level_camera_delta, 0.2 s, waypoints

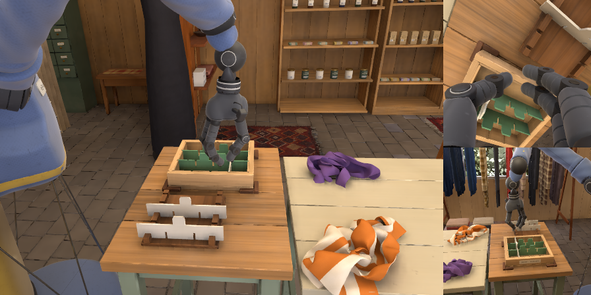R -7 428 823, -8 100 -3, -92 -9 -39, 13, tips 0 -19 177, 15 17 178, -15 17 178. Camera 549, -1 44 90, 100 3 0

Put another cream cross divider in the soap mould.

R493500472499473500500t500500500i500500500m500500500
